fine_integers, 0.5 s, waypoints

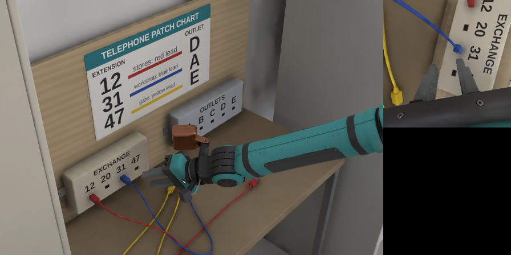R 684 441 91, 71 56 -42, 14 48 87, 31. Camera -180 904 955, 67 -46 -58, -57 -82 0
68407,44075,9150,6716,21333,11748,3086

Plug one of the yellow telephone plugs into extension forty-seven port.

65762,41951,9256,6185,22886,3729,3086
